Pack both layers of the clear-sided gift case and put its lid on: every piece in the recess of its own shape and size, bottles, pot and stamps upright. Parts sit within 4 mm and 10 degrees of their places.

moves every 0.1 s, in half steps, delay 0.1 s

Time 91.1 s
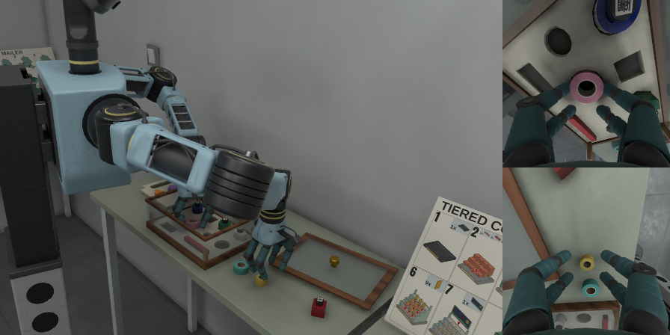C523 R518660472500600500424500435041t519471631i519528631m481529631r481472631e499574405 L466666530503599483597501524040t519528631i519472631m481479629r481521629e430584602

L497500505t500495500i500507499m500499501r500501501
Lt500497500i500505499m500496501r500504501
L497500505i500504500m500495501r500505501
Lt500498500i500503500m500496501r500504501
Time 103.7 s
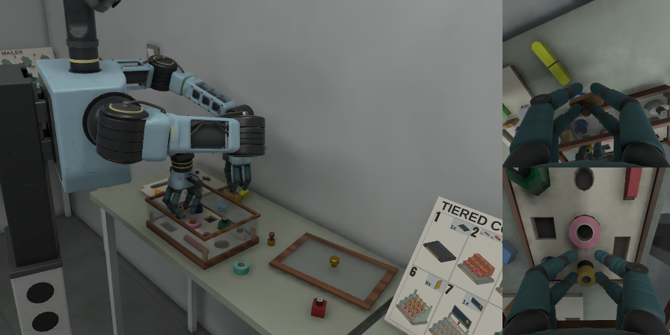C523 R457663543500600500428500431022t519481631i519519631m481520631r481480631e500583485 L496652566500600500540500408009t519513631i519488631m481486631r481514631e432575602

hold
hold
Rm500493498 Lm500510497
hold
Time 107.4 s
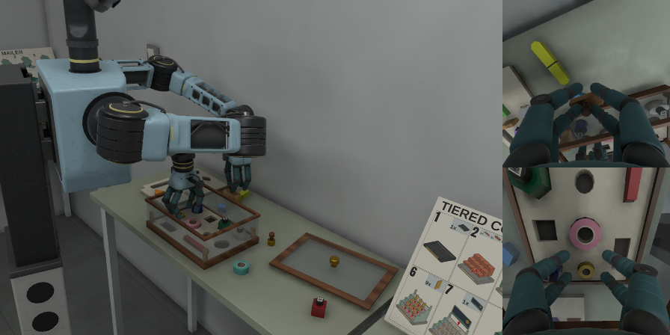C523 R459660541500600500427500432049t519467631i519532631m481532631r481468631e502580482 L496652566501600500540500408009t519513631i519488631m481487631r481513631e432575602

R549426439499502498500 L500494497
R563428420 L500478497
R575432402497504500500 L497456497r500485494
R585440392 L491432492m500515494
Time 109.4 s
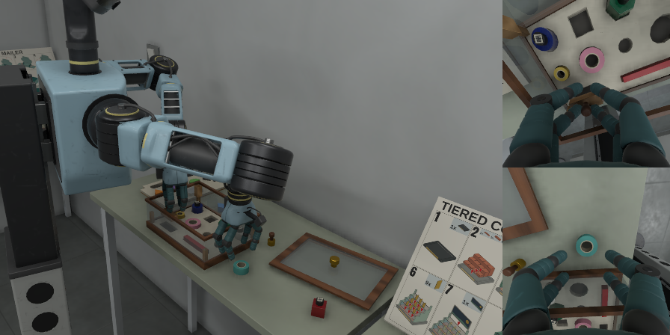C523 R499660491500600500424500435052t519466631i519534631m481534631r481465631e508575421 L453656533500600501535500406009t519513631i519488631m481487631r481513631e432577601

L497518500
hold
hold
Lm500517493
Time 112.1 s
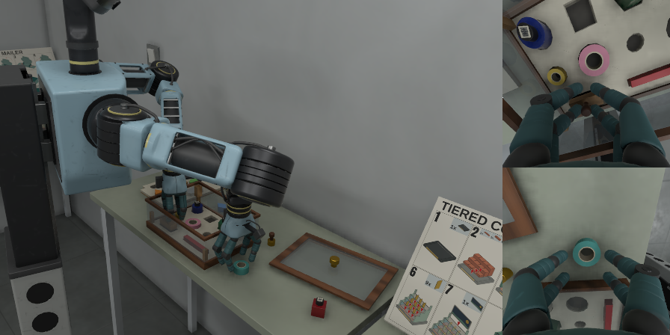C523 R499669491500600500424500435046t519469631i519531631m481531631r481468631e508579424 L452662533500600500535500406009t519513631i519488631m481487631r481513631e432580601

R497506500t500504500i500495500m500495500r500505500e503496503 L497512500
Rt500504500i500495500m500495500r500505500 L497510500t500505500i500494500m500513493r500488493
Rt500500501i500499500m500499500r500501500 Lm500512493r500489493
Rt500503500i500494499m500494499r500505499 Lm500511493r500490494
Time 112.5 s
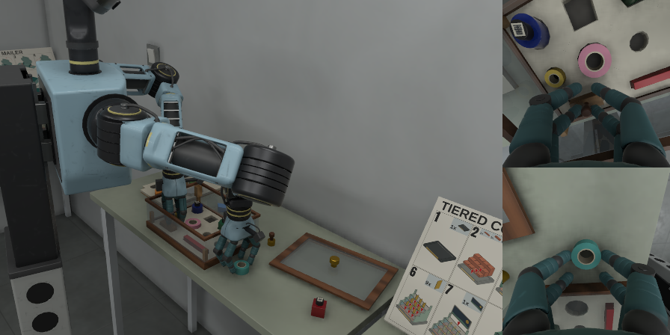C523 R499670491500600500424500435039t519473631i519527631m481527631r481473631e509579425 L452664533500600500535500406017t519517631i519484631m481487630r481514630e432581601

Rt500507498i500489497m500490497r500509498 Li500498500m500510494r500490495
Rm500491498 L498498501t500501500i500499500m500508495r500492496
Rt500508498i500489497m500493498r500508498 L498496501i500499500m500507496
R497496500t500507499i500489498 L497494500m500506497r500493497
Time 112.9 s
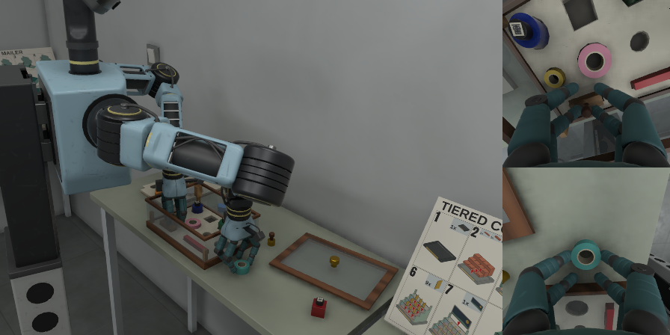C523 R499670491500600500424500435035t519474630i519526631m481518629r481481629e509579425 L452664533500600500535500406021t519518631i519482631m481487629r481514629e432581601

R497492500t500506499i500490498m500499500r500501500 L497492500m500505498r500494498
R497478500t500505499i500492498m500501501r500498501 L499480498m500504499r500495499
R497458500t500504500i500494499m500504502r500496502 L499460498m500504499r500496499
R497444500t500503500i500495499m500504501r500495501 L499436498m500503500r500497500
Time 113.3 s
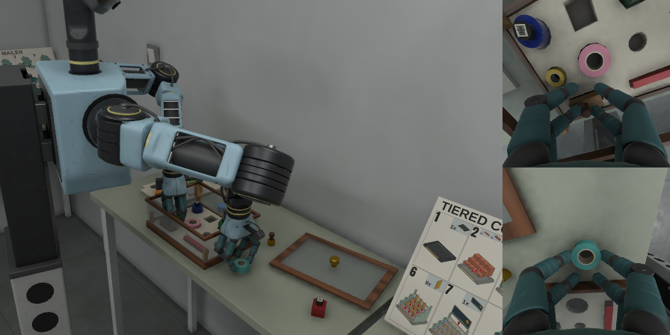C523 R499667491500600500424500435036t519474631i519526631m481518629r481481629e508578424 L452661532500600500535500406021t519519631i519481631m481486629r481514629e432579601

R497440500t500502500i500496499m500505501r500495501 L497412500m500502500r500498500e495446509
R498448501e496484493 L497396500m500501500r500498500e490440510
R498464501i500497500m500503501r500497501e499484493 L498388501m500501500r500499500
L498398501m500500501r500500501
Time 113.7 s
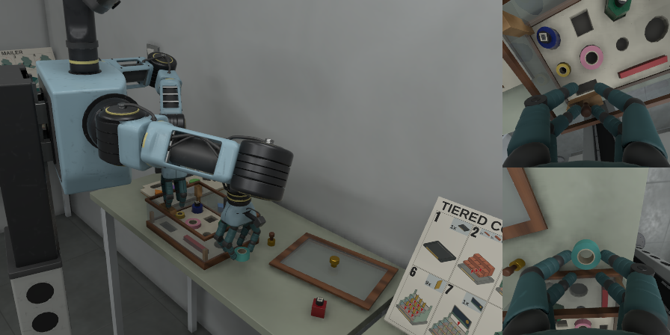C523 R499658491500600500424500435037t519474631i519526631m481523630r481477630e508574421 L452645532500600500536500407021t519519631i519481631m481485630r481515630e431571603

R500492500t500503499i500495499m500499500r500501500 L498416501m500499501r500501500
L497440500r500501500
Rm500499500r500501500 L497464500m500498500r500502500
L497482500m500497500r500503501
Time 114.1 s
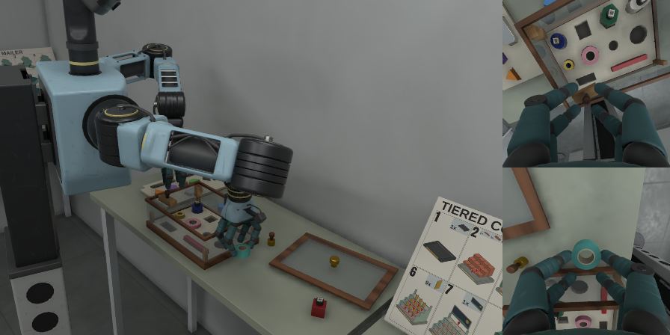C523 R499657491500600500424500435036t519474631i519526631m481522631r481477631e508574421 L452634533500600500535500406021t519519631i519481631m481484631r481516630e429565604

R497498500 L497492500
hold
hold
hold
L497516500498494501500t500502500i500499500m500498500r500502500
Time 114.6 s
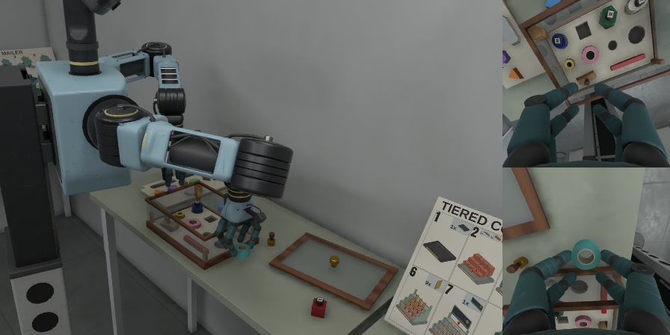C523 R499657491500600500424500435036t519474631i519526631m481522631r481477631e508574421 L452633533500600500535500406021t519519631i519481631m481481631r481518631e429565604

L496534498498488504500
L494562499497486505500i500499500
L494580499
Re501498502 L496586501498494501500e506540495
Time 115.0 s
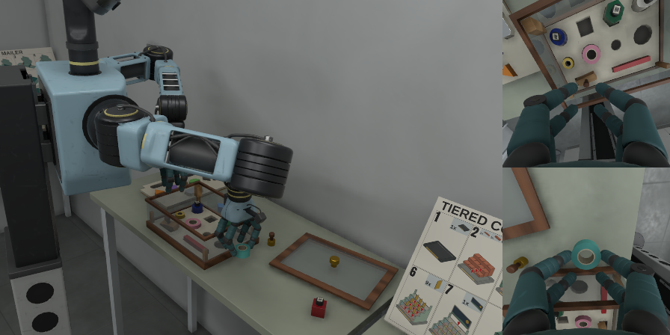C523 R499657491500600500424500435036t519474631i519526631m481522631r481477631e508574421 L452641532497600498541500409024t519520631i519480631m481480631r481520631e430570604

L497578500
L497564500
L497548500
L497532500
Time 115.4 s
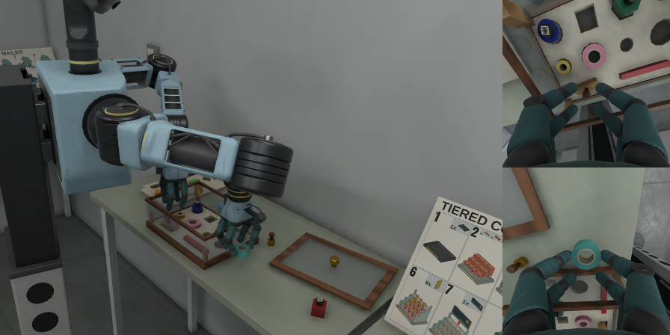C523 R499657491500600500424500435036t519474631i519526631m481522631r481477631e508573421 L452653532497600498542500409024t519520631i519480631m481479631r481520631e431575603

L497518500
L497510500
hold
hold
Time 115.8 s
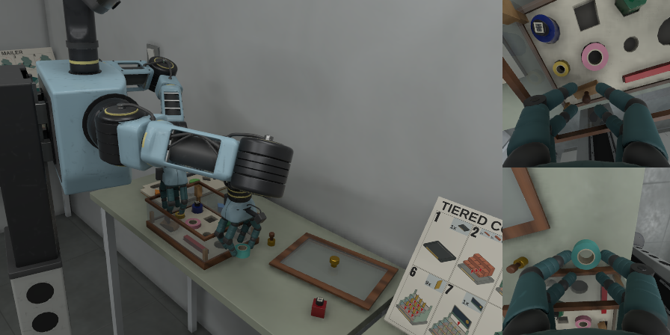C523 R499657491500600500424500435036t519474631i519526631m481522631r481477631e508573421 L452655532497600498542499409024t519520631i519480631m481479631r481520631e431577602

hold
L497508500498500501500
L499516498497500503500
L499526498
L497528500
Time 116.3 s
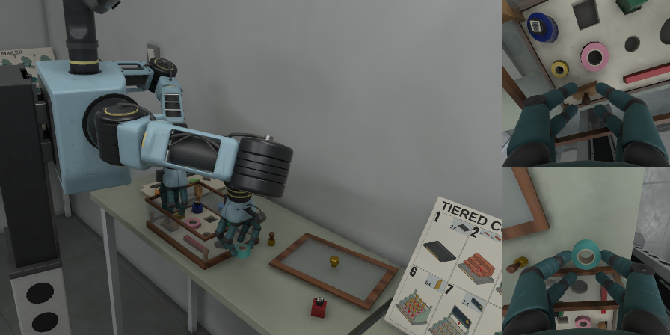C523 R499657491500600500424500435036t519474631i519526631m481522631r481477631e508573421 L452658532496600497542499409024t519520631i519480631m481479631r481520631e431578602

L498528501
L498524501t500494500i500505500m500504500r500495500
L499520498
L497514500t500494500i500505500m500504500r500495500
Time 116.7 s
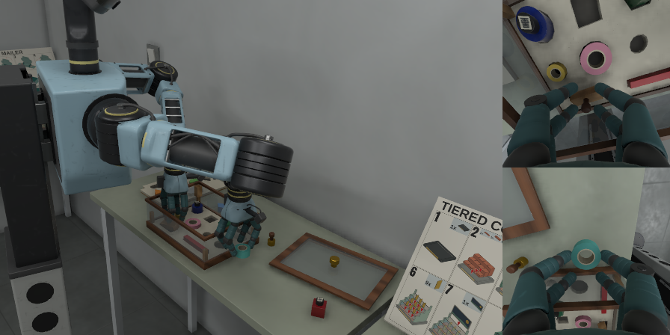C523 R499657491500600500424500435036t519474631i519526631m481522631r481477631e508573421 L452662532496600497542499409017t519516631i519483631m481482631r481517631e431580602

Li500504500m500504500r500496500
Lm500504500
Lt500497499i500504499m500504499r500495499
Lt500499500i500501500m500503500r500498500
Lm500503500
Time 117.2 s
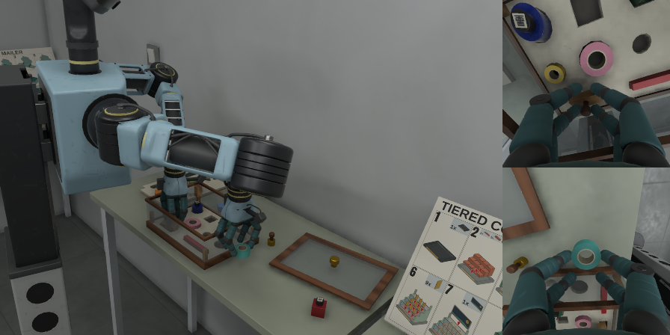C523 R499657491500600500424500435036t519474631i519526631m481522631r481477631e508573421 L452663532496600497542499409009t519512631i519488631m481485631r481514632e432581602

Lt500501500
L497496500m500504500
L499490498r500497499
L500486500500502500500m500504499
L500484500498502504500m500504499r500496498
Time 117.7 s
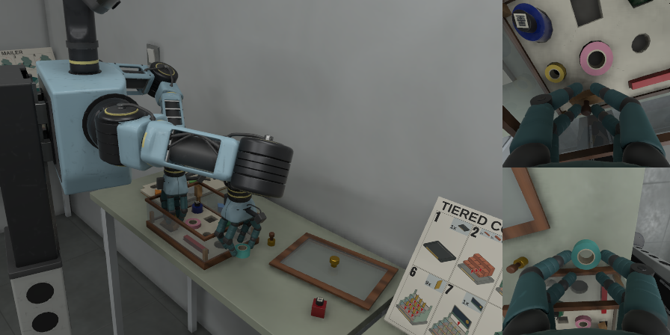C523 R499657491500600500424500435036t519474631i519526631m481522631r481477631e508573421 L452662532496600497542499409009t519513631i519487631m481486632r481515632e432580602

L501488502496508511500
L501496502494512521500m500505498
L504502502492516528500r500495498
L503504500491516530500
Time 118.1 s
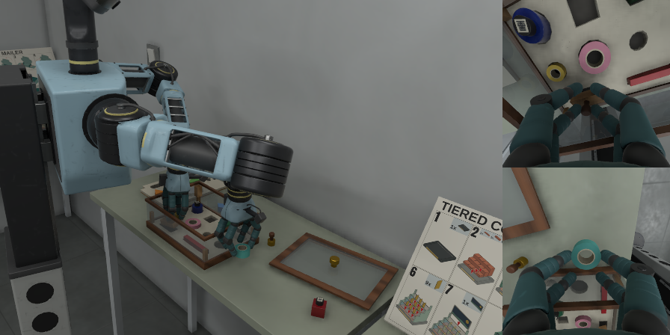C523 R499657491500600500424500435036t519474631i519526631m481522631r481477631e508573421 L452661532486599494537500407009t519513631i519487631m481486632r481515631e432580601

L504502499492516528500m500505498
L503502500492514525500r500494498
L502502499494510518500
L500502500496508511500
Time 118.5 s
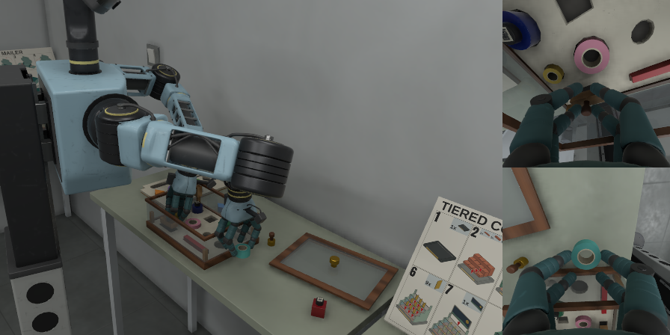C523 R499657491500600500424500435036t519474631i519526631m481522631r481477631e508573421 L453661532471595492529501404009t519513631i519487631m481486632r481514631e434582599

L498500501499504506500m500506498r500493498
L498500501500502503500
hold
Lr500493498
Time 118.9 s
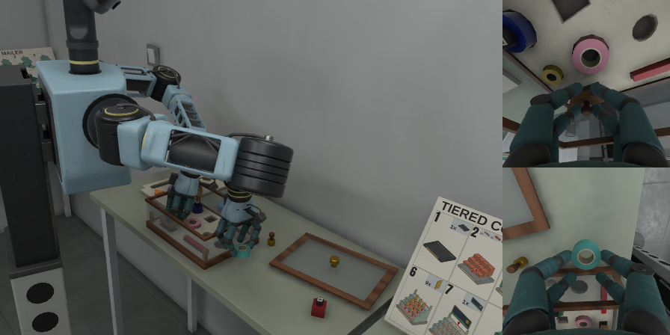C523 R499657491500600500424500435036t519474631i519526631m481522631r481477631e508573421 L453661532468594492527501404009t519513631i519487631m481486632r481514631e434583599

L497498500m500506497
Lm500507497r500492497
hold
hold
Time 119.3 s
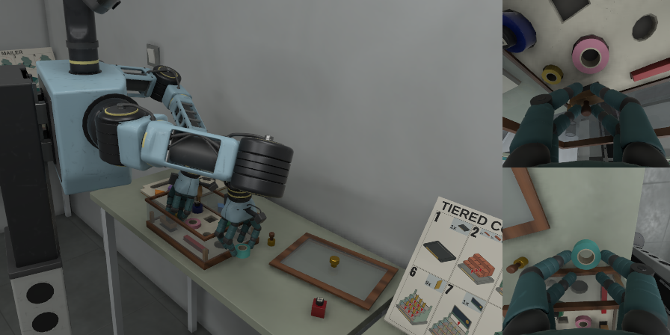C523 R499657491500600500424500435036t519474631i519526631m481522631r481477631e508573421 L453661532468594492527501404009t519513631i519487631m481486631r481514631e434583599

L497502503502496499500
L497504503503492500500r500492497
L496508501m500508497
L497510500r500491497
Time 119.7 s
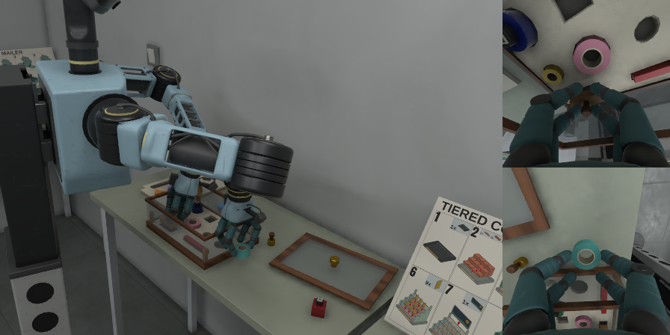C523 R499657491500600500424500435036t519474631i519526631m481522631r481477631e508573421 L453662532468594492530502405009t519513631i519487631m481486631r481514631e434583599

L497510500
L497508500
L497508500
L497510500m500509497
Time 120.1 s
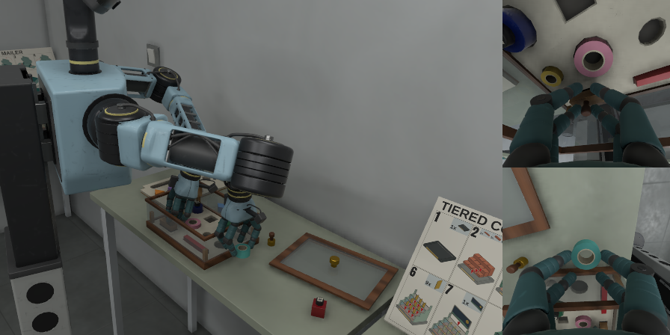C523 R499657491500600500424500435036t519474631i519526631m481522631r481477631e508573421 L453664532468594492531502405009t519513631i519487631m481486631r481514631e434584598

L497510500
L497510500r500490497
hold
hold
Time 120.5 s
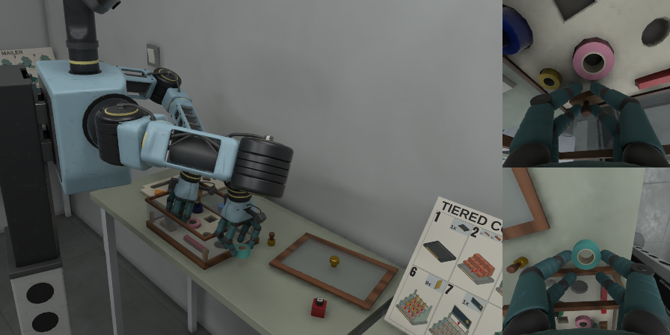C523 R499657491500600500424500435036t519474631i519526631m481522631r481477631e508573421 L453665532468594492531502405009t519513631i519487631m481486631r481513632e435585598

Lm500510497r500490496
hold
hold
hold
